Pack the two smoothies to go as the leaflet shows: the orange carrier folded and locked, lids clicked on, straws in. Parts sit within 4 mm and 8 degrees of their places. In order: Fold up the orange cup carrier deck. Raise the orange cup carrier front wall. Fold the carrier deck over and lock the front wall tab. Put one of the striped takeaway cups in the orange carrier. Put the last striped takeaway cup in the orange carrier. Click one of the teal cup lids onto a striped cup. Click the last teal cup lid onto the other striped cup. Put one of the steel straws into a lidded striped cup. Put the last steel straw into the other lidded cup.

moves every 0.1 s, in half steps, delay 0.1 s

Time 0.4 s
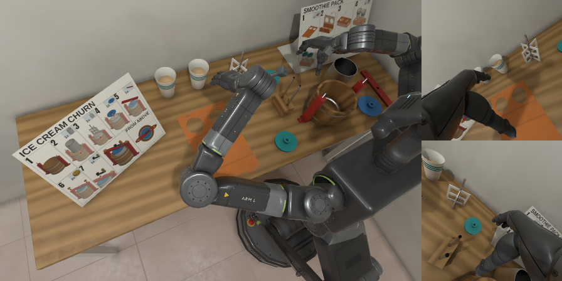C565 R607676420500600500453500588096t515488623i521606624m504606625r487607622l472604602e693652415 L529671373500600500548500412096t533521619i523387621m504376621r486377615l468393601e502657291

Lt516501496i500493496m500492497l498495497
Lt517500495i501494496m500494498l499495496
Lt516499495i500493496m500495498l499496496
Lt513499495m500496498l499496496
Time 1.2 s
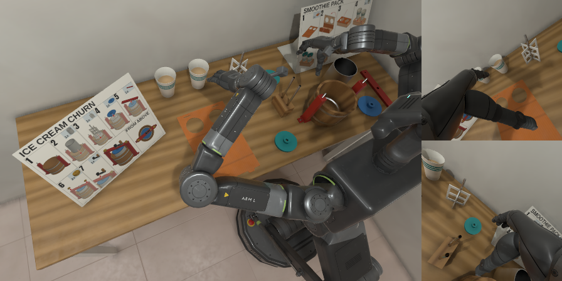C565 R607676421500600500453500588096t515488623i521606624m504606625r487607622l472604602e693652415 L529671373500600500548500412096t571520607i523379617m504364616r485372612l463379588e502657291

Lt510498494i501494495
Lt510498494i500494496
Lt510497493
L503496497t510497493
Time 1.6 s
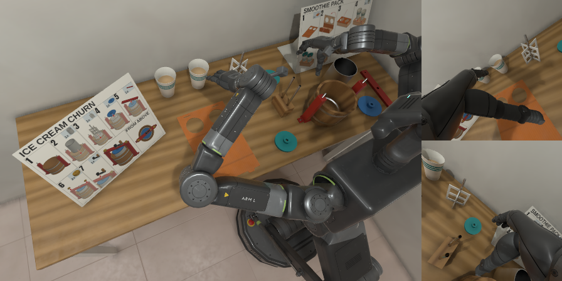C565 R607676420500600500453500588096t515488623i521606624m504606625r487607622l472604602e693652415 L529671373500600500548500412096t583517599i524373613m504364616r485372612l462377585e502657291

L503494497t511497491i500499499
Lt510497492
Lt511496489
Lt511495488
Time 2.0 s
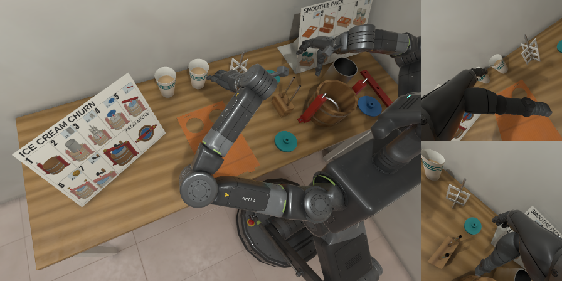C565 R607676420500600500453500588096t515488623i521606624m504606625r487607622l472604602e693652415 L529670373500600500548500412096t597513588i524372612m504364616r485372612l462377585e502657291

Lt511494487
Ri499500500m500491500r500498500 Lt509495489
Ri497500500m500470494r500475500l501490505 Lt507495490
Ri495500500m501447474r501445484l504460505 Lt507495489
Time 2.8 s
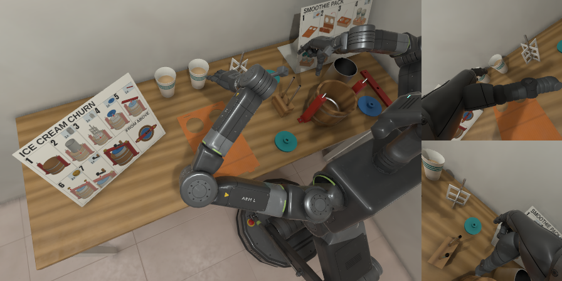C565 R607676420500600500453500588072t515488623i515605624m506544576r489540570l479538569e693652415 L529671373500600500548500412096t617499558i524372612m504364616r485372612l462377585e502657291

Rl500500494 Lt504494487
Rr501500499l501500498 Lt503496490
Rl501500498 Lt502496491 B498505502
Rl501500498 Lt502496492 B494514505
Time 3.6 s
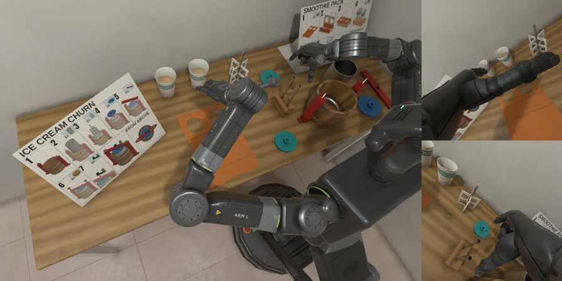C565 R593676406500600500449500586072t515488623i515605624m506544575r490540566l479539559e678651404 L516670356500600500551500414096t624489537i524372612m504364616r485372612l462377585e492657273

B475556520
B474558521
L503498499t500500501 B474559521
B475558521
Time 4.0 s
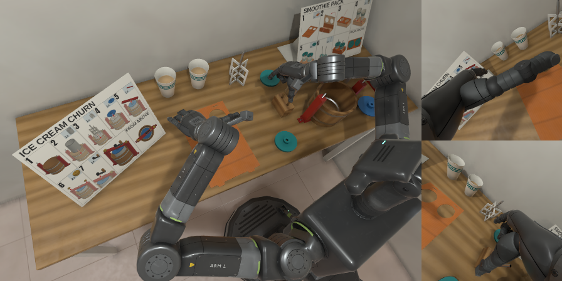C565 R569676381500600500444500583072t515488623i515605624m506544575r490540566l479539559e656652384 L496670326500600500556500417096t624489537i524372612m504364616r485372612l462377585e478657242

B476555520
B478550518
B482542515
B486534512
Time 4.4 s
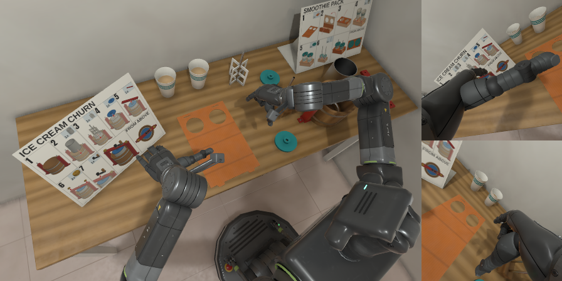C565 R550676358500600500440500580072t515488623i515605624m506544575r490540566l479539559e636652366 L480671298501600500561500421096t623489537i524372612m504364616r485372612l462377585e467657215

B490524509
B495513505
hold
hold
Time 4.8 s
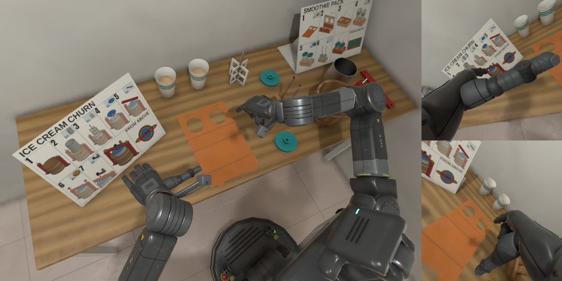C565 R544676351500600500438500579072t515488623i515605624m506544575r490540566l479539559e631652361 L475671290500600500562500422096t623489537i524372612m504364616r485372612l462377585e463657207

hold
hold
hold
hold
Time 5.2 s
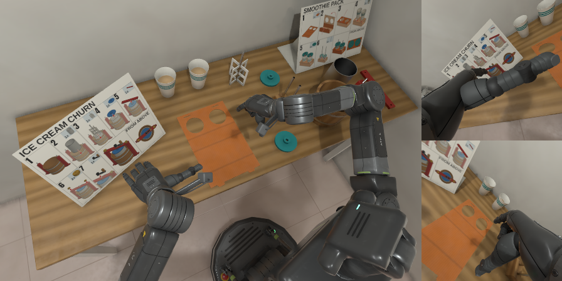C565 R545676352500600500438500579072t515488623i515605624m506544575r490540566l479539559e630652361 L476671291500600500562500422096t623488537i524372612m504364616r485372612l462377585e463657206

hold
hold
hold
hold
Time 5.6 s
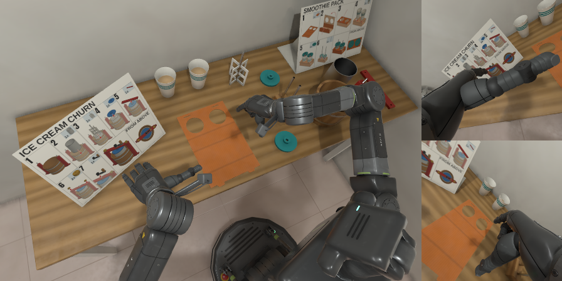C565 R545676352500600500438500579072t515488623i515605624m506544575r490540566l479539559e630652361 L476671291500600500562500422096t623488538i524372612m504364616r485372612l462377585e463657206

R495510511500502500500t500502501i500492502 L508512508502512501500
R487526527t500507502i500487502 L516530518504524500500
R476546546500504500500t500512501i500484497 L520542526504530500500
R470560561500508500500t500513501i500488494 L523546529504534500500
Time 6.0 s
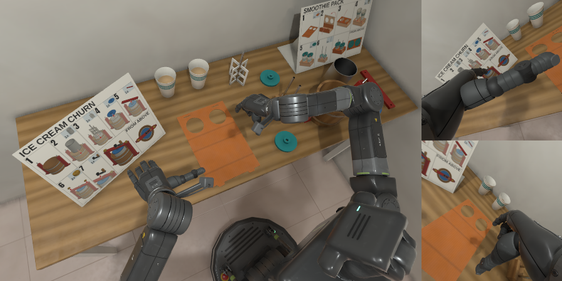C565 R541682357500600500440500580059t515494625i515592625m506544575r490540566l479539559e629655361 L478676295500600502550501413096t623488538i524372612m504364616r485372612l462377585e463661206

R466570570500508500500i500490487 L524548530505538498500
R463574573501508503500i501489486 L524550530507538499500
R462576575501508503500i501491489 L524548530507538499500
R462576575502510501500t500500497i501497495 L524548530506538500500
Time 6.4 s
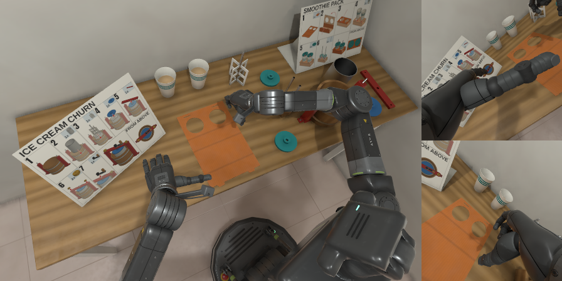C565 R533698373500600499445501583042t515504625i516576609m506544575r490540566l479539559e625663363 L483687301502600505524504403096t623489537i524372612m504364616r485372612l462377585e462667206

R462574575502510501500t500505493i500499499 L524548532506538500500
R461576577502508501500t500510485 L524550532507538499500
R461576577501508503500t501511484 L523550529507536499500e500524515
R462574575501508503500t500509493i500497499 L523550529507536499500e500522515
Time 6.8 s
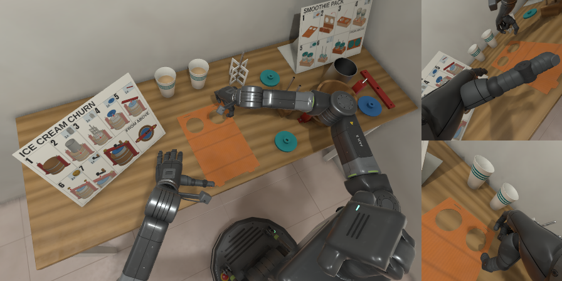C565 R525715389501600499450501587031t516514612i516576608m506544575r490540566l479539559e616671362 L487698308504600509496509400096t623489537i524372612m504364616r485372612l462377585e462673208

R464568570502508501500t500507503i501491497m500500498r500500498l500500499 L524548530505538498500
R467562564502508501500t500501498i500501500m500499500r499500500l500499500 L524548532505538498500
R475550550501508503500t500499495 L522550531506536500500
R484532534i499505501m500500501r500500501l500500501 L522548531506536500500
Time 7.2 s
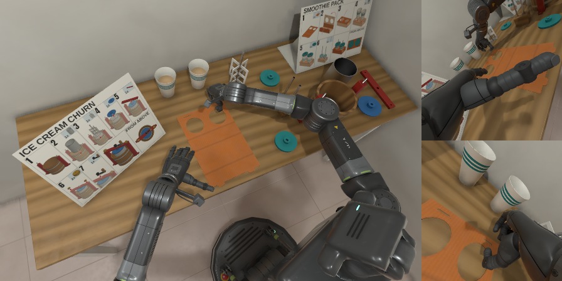C565 R518728403501600499455501589025t516518609i516574607m506543574r490540566l479539559e605677359 L492709315508599511469513406096t623489537i524372612m504364616r485372612l462377585e462679214

R493512517t500500498 L524548530507538499500
R500500504 L524548530507538499500
L523548529506536500500
L522548531506536500500
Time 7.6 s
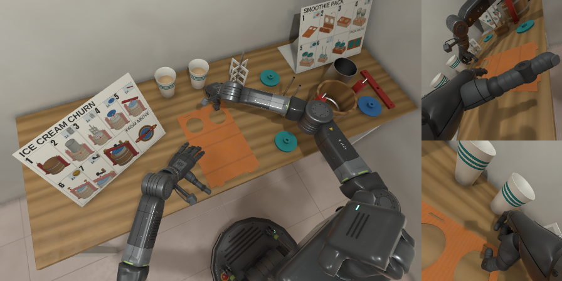C565 R517730405500600499455500590026t516518607i516575607m506544574r490540566l478539560e604678358 L497720322512598512445517419096t623489537i524372612m504364616r485372612l462377585e464687222

L524550532504538500500
L522548531504538500500
L520542526504532500500
L518534520504526500500
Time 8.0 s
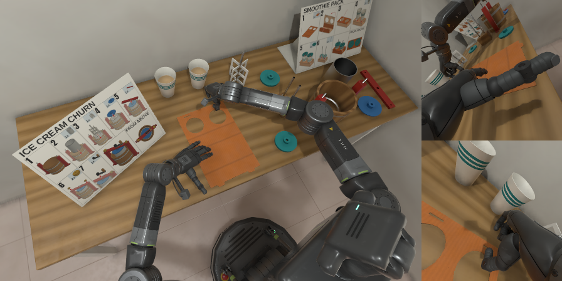C565 R517730405500600500455500590026t516518607i516575607m506544574r490540566l478539560e604678358 L501731329516598512425520437096t623489537i524372612m504364616r485372612l462377585e468695233

L511516511504516502500
L505504504
hold
hold
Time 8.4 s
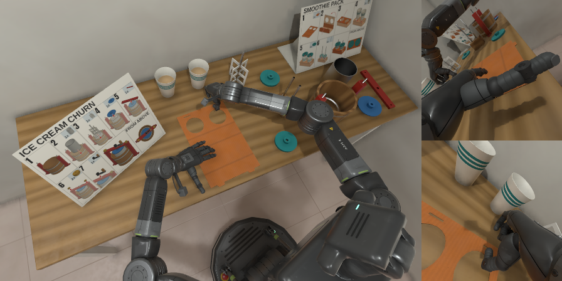C565 R517730405500600500456500590026t516518607i516575607m506544574r490540566l478539560e604678358 L503733330516598512421520443096t623489537i524372612m504364616r485372612l462377585e469696236

hold
hold
L499498497
R502496496
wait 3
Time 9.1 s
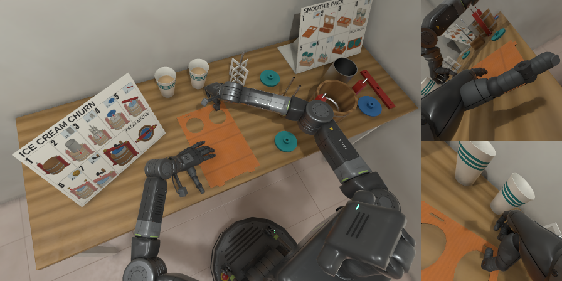C565 R517730405500600500456500590026t516518607i516575607m506544574r490540566l478539560e604678358 L502733330516598512421520442096t623489537i524372612m504364616r485372612l462377585e469696236

R507502499 L505514498e501502503
R510506498500502500500 L510530498e504510502
R512510498 L509536499e506516502
R510508498 L505534498500502500500
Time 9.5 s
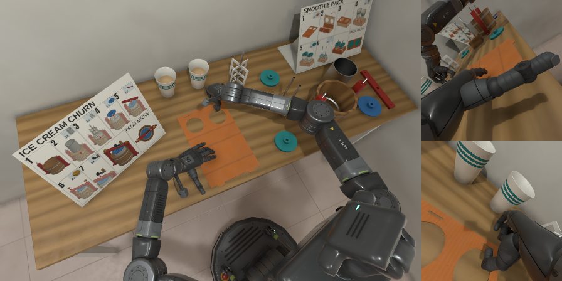C565 R518731405500600500456500590026t516518607i516575607m506544574r490540566l478539560e605679359 L504738330516598512421520442096t623489537i524372612m504364616r485372612l462377585e469698236

L503532499
R503500497 L503526499
L501518498m500501502
Li500502502m500503504r500502501
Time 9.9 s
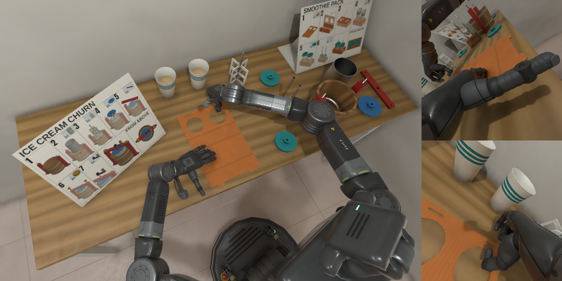C565 R519732404500600500456500590026t516518607i516575607m506544574r490540566l478539560e606679359 L504743330518597514421522443096t623489537i524370611m504361613r485370611l462377585e470701236

L503512499i501504503m501506506r500504503
Li501506505m501510508r500506504
Li500508505m500513508r500508505
R502508501 Li500508505m500511506r500508505
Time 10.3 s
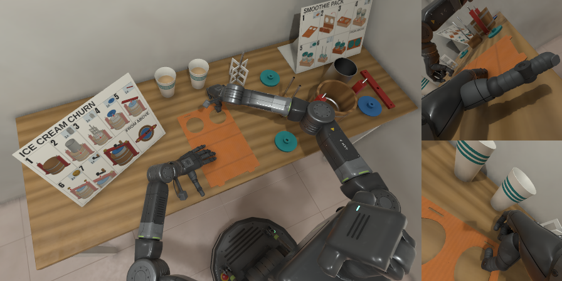C565 R519732405500600500456500590026t516518607i516575607m506544574r490540566l478539560e606679359 L504742331519597515421524444096t623489537i524373613m505362616r485373613l462377585e471701236

R502520501 L502514496493500506500i500501501m499507504r499507503
R502526501 Li500494495m499504501r499504501
R500522500 Lm498502500r499500499
R500518500 Li499494495m498501499r500498499
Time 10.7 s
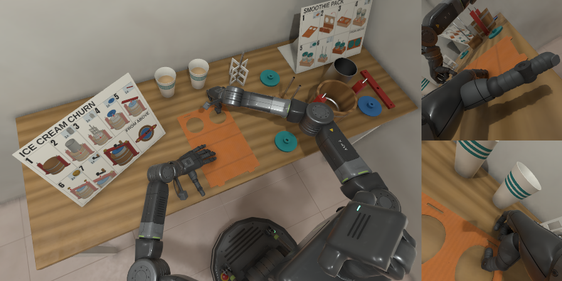C565 R519737405500600499456501590026t516518607i516575607m506544574r490540566l478539560e605682359 L504743331519597515421524444096t623489537i524372612m504363615r485374612l462377585e471701236

R500514500 Li499494495m499503501r500498500
R503508499 Li500494495m499505504r500501502
Li501494495m500508507r501503503
R503504499 Li502498498m500507507r501505504
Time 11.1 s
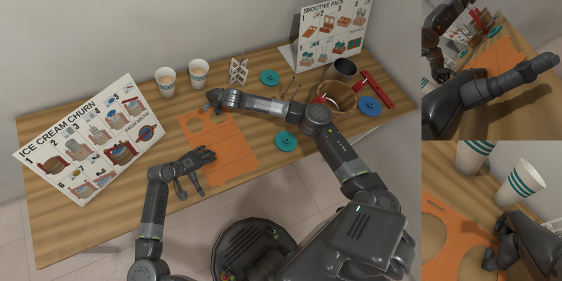C565 R519739405500600500456500590026t516519606i516575607m506544574r490540566l478539560e605683358 L504743330519597515421524444096t623489537i523366607m504361614r485370611l462377585e471701236

Ri500500501 Li501504503m500509507r501507505
Rt501502500i500498501 Li500507506m500512508r501508505
Rt501505500i500496501 Lm500513508r500505503
Lm500512507r500502500
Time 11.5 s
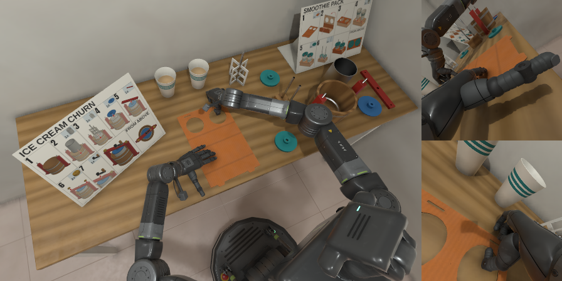C565 R519739405500600500456500590023t517520606i516574607m506544574r490540566l478539560e605683358 L504742331519597515421524444096t623489537i524371611m504363616r486373613l462377585e471701236

Ri500496501 Lm500510505r499499498
Rt500498500i501496501 Lm499508504r499498497
Ri501496501 Li499498499m499507504
Ri501496501 Li499496497m499509505r499500500
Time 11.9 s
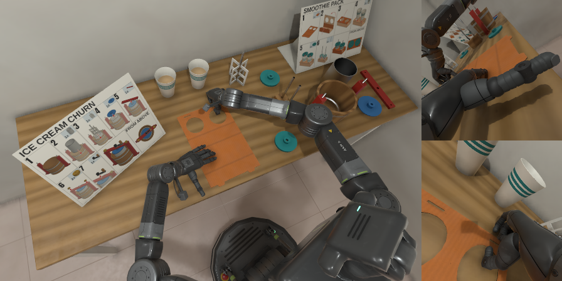C565 R519739405500600500456500590021t517520606i517569607m506544574r490540566l478539560e605683358 L504743330519597515421524444096t623489537i524371611m504362615r485371610l462377585e471701236

Ri500496501 Li500495495m499511506r500501501
Ri500496501 Li500494495m499513507r500502502
Ri500496500 Li501499499m500514509r501503503
Ri500496500 Li500502502m500512508r502505505
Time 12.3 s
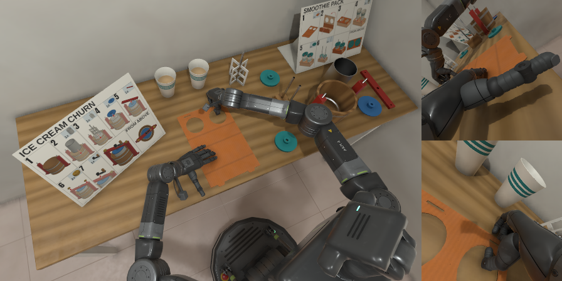C565 R519739405500600500456500590020t517520606i518565607m506544574r490540566l478539560e605683358 L504743331519597515421524444096t623489537i524366607m504363614r485372611l462377585e471701236

Ri500496501 Li500506505m500511508r502506505
Ri501496501 Lr502506505
Ri501496501 Lm500512508r501506504
Ri501496500 Lm499512507r501503501
Rt500501500i500499500 Lr500496496
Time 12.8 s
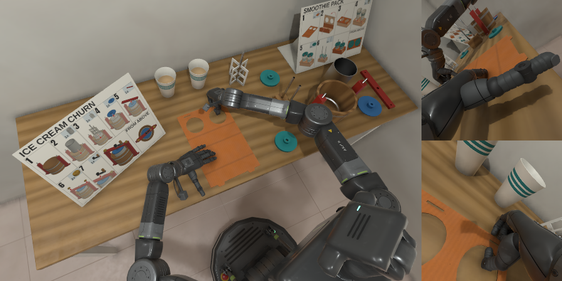C565 R519739405500600500456500590018t517519606i519561608m506544574r490540566l478539560e605683358 L504742331519597515421524444096t623489537i524372612m505364616r486373614l462377585e471701236

Rt500504499i500497498m500500498r500500498l501500498 Lm498509505r499495495
Rt500506499i500495498m500500497r500500497l501500497 Li500499499m498508504r499495495
Rm500500497r500500497 Li501497498m498507504r499500499
Ri501494497m500500497r500500497l501500497 Li501494495m499508504r500503502
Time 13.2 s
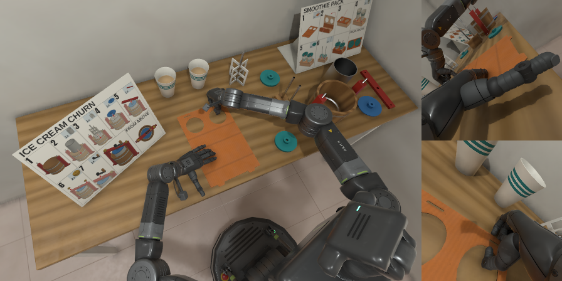C565 R519739405500600500456500590016t516521607i518562608m506544572r490540564l479539558e605683358 L504743330519597515421524444096t623489537i523371611m504362615r485368609l462377585e471701236

Rt501505498i502492497m500500497r500500497 Li502494495m499510505r500504503
Rm500500497r500500497l500500498 Lm500512507
Ri501492497m500500497r500500497l500500498 Li500503503m501513508r501503503
R500504500 Li499506505m501511508r501505505
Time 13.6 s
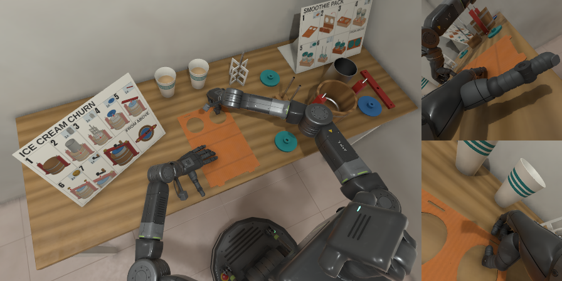C565 R519739405500600500456500590015t517523607i519562608m506544568r490540561l479539555e605683358 L504743330519597515421524444096t623489537i525365607m503362614r485371611l462377585e471701236

R503498499504500502500m500500497r500501497l500501498 Li499506505m502509507r501506505
R503490499507500503500 Lr501507505
R505480498511502505500m500500497l500501498 Lm501510507r500507504
R505472498513502505500r499501499 Li499501500m500511507r499506503
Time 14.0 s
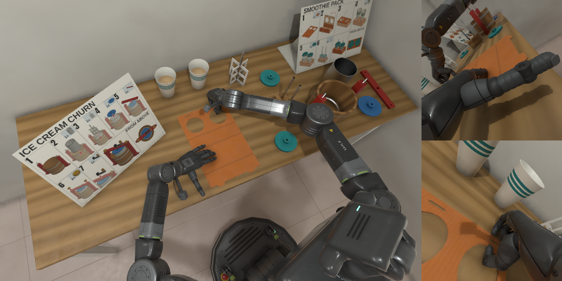C565 R519738405498600503456497590014t517524608i518562609m506544565r491541558l479540553e608682359 L504743331519597515421524444096t623489537i524371611m505363615r486372613l462377585e471701236

R506468496516500509500 Li499498499m499511507r498503501
R505466493518500510500t500504497m500501499r499501499l500501499 Li499495496m498512507r497501499
R508462490521502511500 Li499494495m498510506r497500499
R507460488523502512500 Li500501500m498509505r498500499
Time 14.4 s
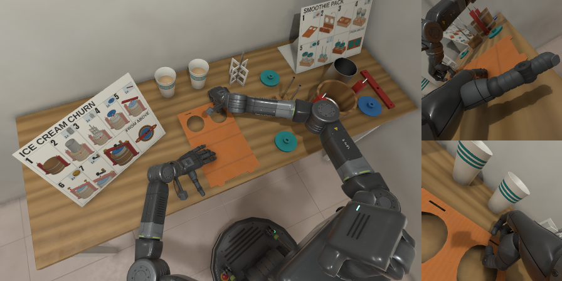C565 R519731404492598516456482588015t517524608i518562609m506544563r490541557l478541551e613680361 L504742331519597515421524444096t623489537i523368609m504363616r484373612l462377585e471701236

R508460486523500512500i502491496r500502499 Li500504503m498508504r500500499
R509458484525500513500 Li501504503m498508504r502500501
R510458480525500513500 Li501498499m498509505r504502503
R510458476525500513500 Li502495496m499510506r505505505
